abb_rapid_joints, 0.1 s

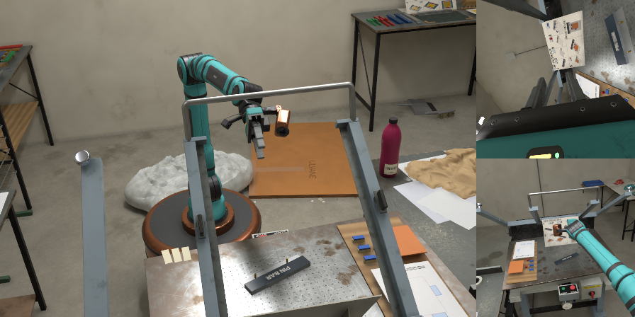R joints 18 -3 90 -27 30 -60, 769 -283 371, 77 -49 -40, -34 21 -92, 39. Base. Camera 1736 -1172 1090, -67 55 -49, 66 75 -6
MoveAbsJ [18.0,-2.8,89.6,-27.3,30.2,-60.1], vmax, fine, tool0;
g_MoveTo 39.4;
Set_base [0.0,0.0,0.0];

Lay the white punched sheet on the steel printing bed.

MoveAbsJ [13.1,1.3,90.7,-34.8,31.2,-50.1], vmax, fine, tool0;
Set_base [-0.1,0.0,0.0];
